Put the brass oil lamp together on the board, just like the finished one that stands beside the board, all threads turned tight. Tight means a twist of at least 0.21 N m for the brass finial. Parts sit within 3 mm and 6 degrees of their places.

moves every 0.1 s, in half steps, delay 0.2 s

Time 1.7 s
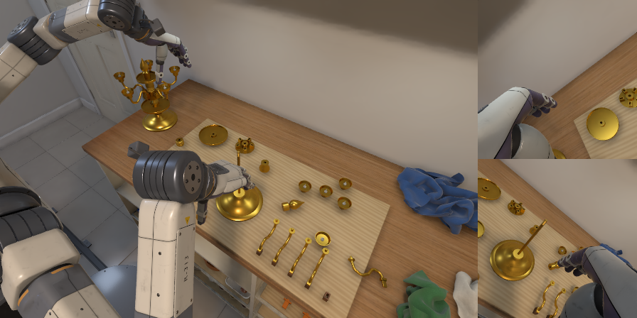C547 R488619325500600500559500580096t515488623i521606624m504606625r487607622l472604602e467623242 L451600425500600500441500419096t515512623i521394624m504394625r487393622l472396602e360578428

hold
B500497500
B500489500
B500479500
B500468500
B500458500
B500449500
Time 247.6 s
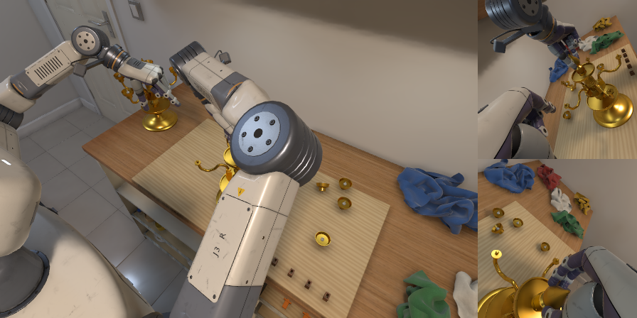C547 R498619368502600500585499447025t515526624i524566625m506567625r490543556l478542551e511564308 L444612400528596494406528521064t515508624i515401626m506457574r490460566l478461559e340605382

R500500496499498503500t500516496i499494499m500494498
R500500496499496503500t500507498i500497499m500497499
Rt500499500i500501500m500501500
R500500496499490503500t500498500i500503500m500503500
R498500497501454502500t499496500i500505500m500505500e516480476
R499500498501414502500i500504500e523454449
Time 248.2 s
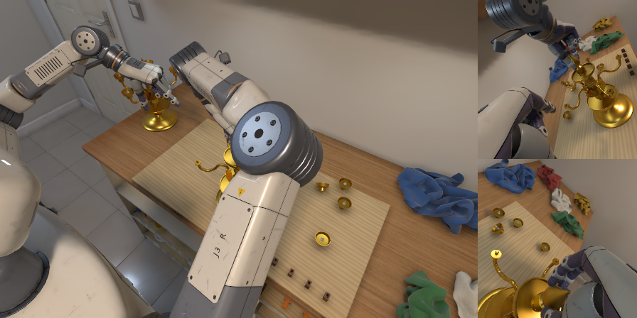C547 R498619367501600500588499452031t516523625i524568625m506569625r490543556l478542551e511563307 L444611400528596494406528521064t515508624i515401626m506457574r490460566l478461559e340605382

R499500498501390502500
R499500498498386501500r500498504l500499501
R500500500500384500500t500501500i500501500r500499503l501498505
R501500502501386502500r500498507l500498504
R500500500501386502500l501499506e589532430
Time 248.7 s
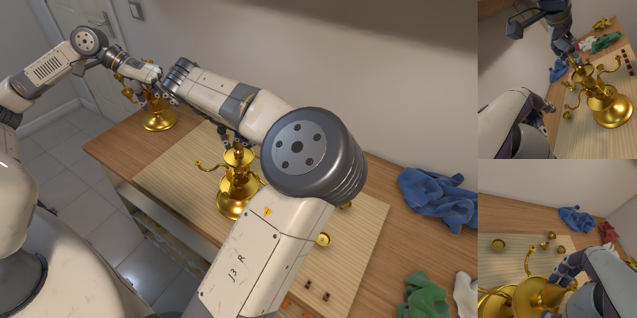C547 R498619367501600500589500545036t515521624i524571625m506572625r490541559l478540554e524558293 L444611400528596494407528521064t515508624i515401626m506457574r490460566l478461559e340605382

R500500500501386502500r500500503
R500500500501384502500r500500502l501500504e580556436
R502500499501386502500r500500502l500500502
R503500501501392502500
R501500502499398503500
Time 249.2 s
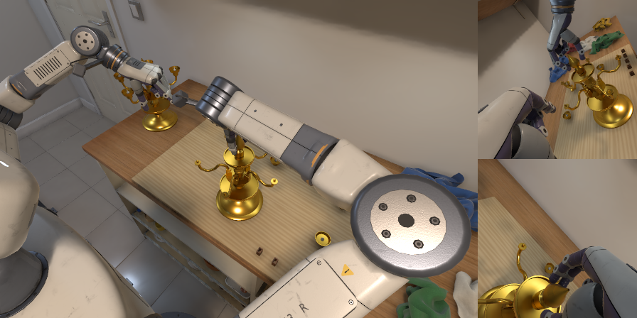C547 R498619367501600499518500598035t515521624i524572625m506572625r490540565l479539559e545569277 L444611400528596494406528521064t515508624i515401626m506457574r490460566l478461559e340605382

R499500503499398503500e534594510
R499500503499396503500e522616536
R504502502499394503500
R503504501499388503500
R500502500500386500500
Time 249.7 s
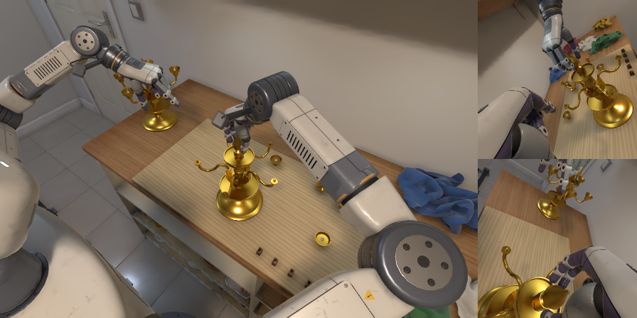C547 R498619367501600500434501575035t515522624i524572625m506572625r490540566l478539560e551593281 L444611400527596494406528521064t515508624i515401626m506457574r490460566l478461559e340605382

R497500499500384500500e450520584
R497500502500408500500
R497500502498452501500e470494539
R500502500498486501500
hold
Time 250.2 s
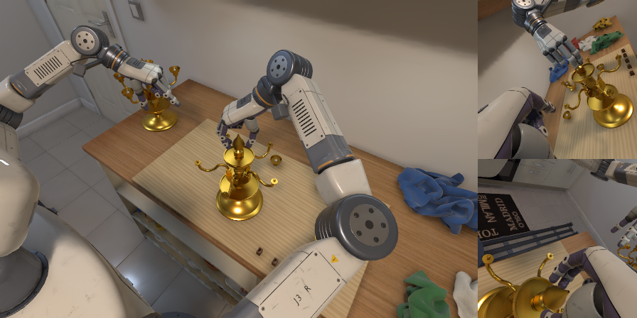C547 R498619368500600500400500503035t515522624i524572625m506572625r490540566l478539560e542598297 L444612400528596494406528521064t515508624i515401626m506457574r490460566l478461559e340605382

hold
Rt500505500i499495500m500495500
hold
Rt500505500i500495500m501495500
Rt500503499i500499499m500499499
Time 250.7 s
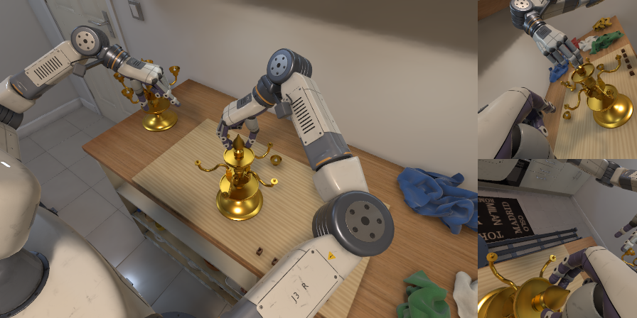C547 R498619367500600500400500502028t515524625i524567625m506568626r490540566l478539560e542598297 L444611400528596494406528521064t515508624i515401626m506457574r490460566l478461559e340605382

Rt501511497i499496499m500496498r500500498l501500498
Rt501518495i499493498m500492497r500500497
R500498500500508500500t501519495i499492498m500491497r500500497l501500497
R500498500499546498500t501519495i499491498m500490497r500500497
R499498498501586497500r500500497l500500498e547486430
R499498498502610499500r500500497l500500498
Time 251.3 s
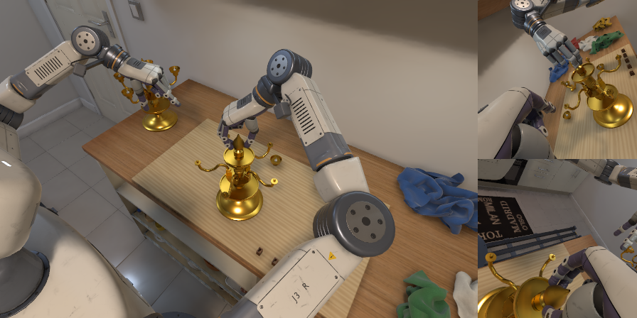C547 R498619367500600499401500514025t515527624i524566625m507567625r490540562l479540557e544598295 L444611400528596494406528521064t515508624i515401626m506457574r490460566l478461559e340605382

R500498500501614502500r500500497l500500498
R500498500501610502500e520444437
R500498500502602499500t503519494r500501497l500501498
R502498499502600499500e490424468
R502498499500602500500
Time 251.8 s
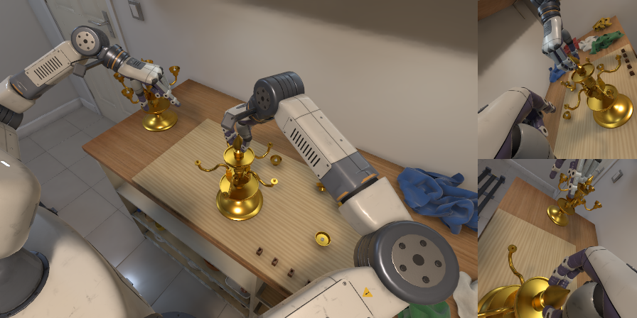C547 R498619367500600500454501589025t515527624i524567625m507568625r490540558l479540553e552587278 L444611400528596494406528521064t515508624i515401626m506457574r490460566l478461559e340605382

R502500499500604500500m499490496r500501499l500501498
R500500500500610500500
R502498499499614498500e436430550
R502498499499616498500t501518495r499502499
R502500499499618498500e413442566
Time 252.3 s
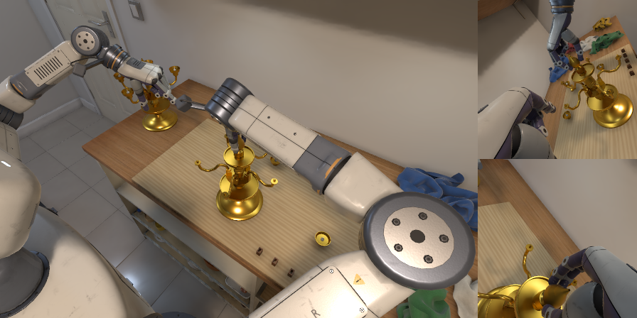C547 R498619367500600500553500585025t517527624i524567625m506568625r490542556l478541551e542570281 L444611400528596494406528521064t515508624i515401626m506457574r490460566l478461559e340605382

R502500499499616498500e407452567
R502498499499616498500
R502498499500616500500e419490567
R502500496500616500500e421496559
R501498497500614500500e436516557
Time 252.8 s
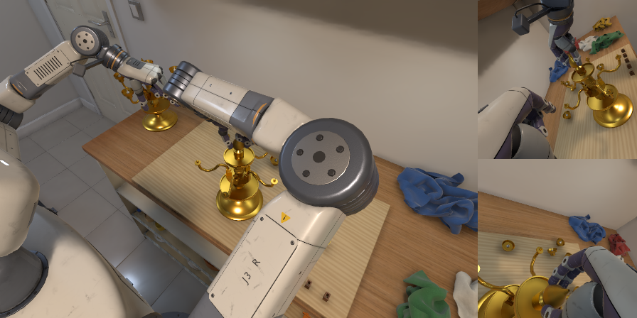C547 R498619368500600500600500509025t517527624i524567625m506567625r490543556l478542551e521560298 L444611400528596494406528521064t515508624i515401626m506457574r490460566l478461559e340605382

R501498497499594498500
R501498497499552498500
hold
hold
hold
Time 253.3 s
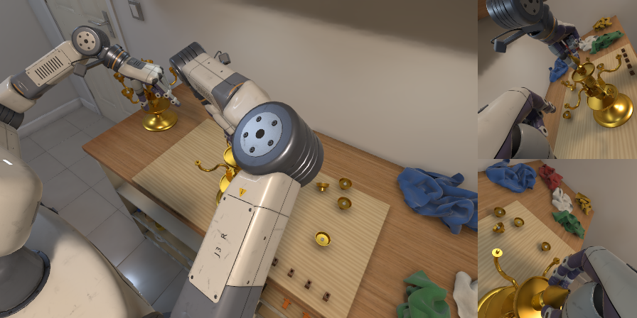C547 R498619368501600500585499447025t516526624i524566625m506567625r490543556l478542551e511564307 L444612400528596494406528521064t515508624i515401626m506457574r490460566l478461559e340605382

R501500497500500500500t499519494m500492497
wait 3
Rt500517495i499493498
R500498496499496503500t500508498i500497499m500497499
R500498496499494503500t500499500i500501500m500501500
R501498497498488501500t500498500i500503500m500503500
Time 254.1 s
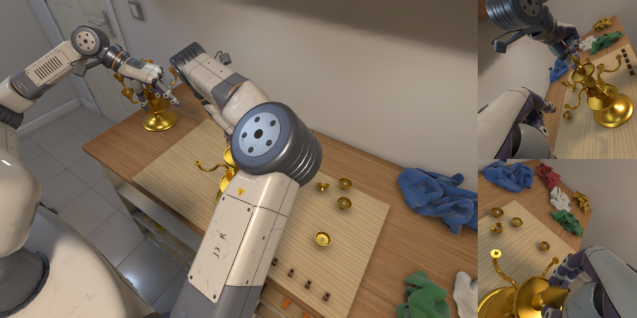C547 R498619368501600500585499447026t516526624i524566625m506567625r490543556l478542551e511564307 L444612400528596494406528521064t515508624i515401626m506457574r490460566l478461559e340605382

R499498498500452500500t499497500i500504500m500504500e513478476
R499500498501414502500e523452449
R501500497501390502500i500502500r500499501l500499501
R501500497500384500500i500502500m500501500r500499502
R502500499500384500500t499499500r500498506l501498505
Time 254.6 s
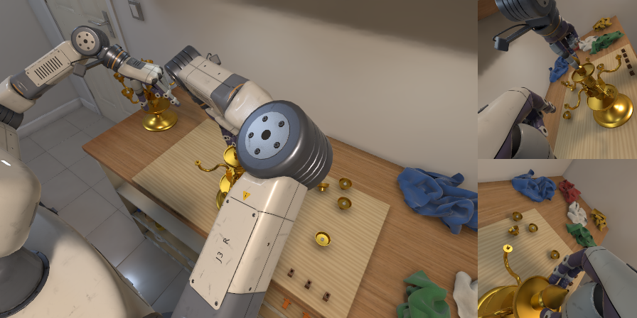C547 R498619367500600500599500485034t516522624i524571625m506571625r490543556l478541551e516557299 L444611400528596494407528521064t515508624i515401626m506457574r490460566l478461559e340605382

R501500502501384502500r500499504l501499504
R501500502501386502500r500499507
R500500500501386502500l500500502e584544431
R500500500501386502500r500499503
R500500500501386502500r500500502l500500502
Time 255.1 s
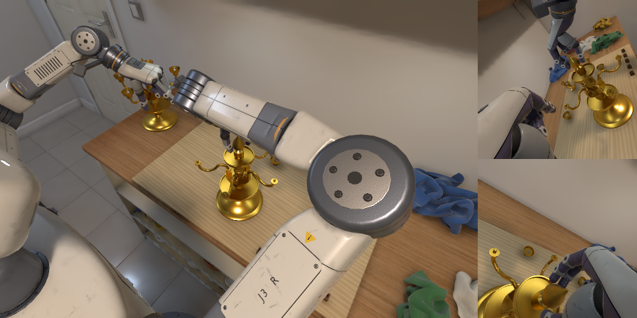C547 R498619367500600499565500576036t515521624i524572625m506572625r490541563l478540556e537563283 L444611400528596494406528521064t515508624i515401626m506457574r490460566l478461559e340605382

R503500501501390502500l501500502e557570463
R503500501501396502500
R499500503501398502500l501500501e535594507
R499500503499396503500l500500501e523622538
R504502502499394503500
